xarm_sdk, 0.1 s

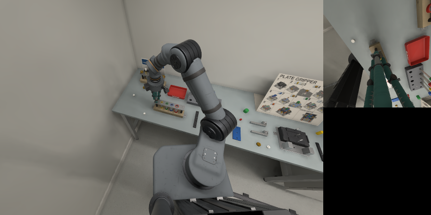R 529 179 123, 0 0 -100, 100 -2 0, 22. Camera 9 165 825, 54 -2 -84, -5 -100 0
arm.set_servo_cartesian([529.4, 178.6, 122.9, 180.0, -0.1, 89.0])
arm.set_gripper_position(147)

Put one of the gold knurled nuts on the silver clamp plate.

arm.set_servo_cartesian([529.4, 178.6, 120.2, 180.0, -0.1, 90.6])
arm.set_gripper_position(83)
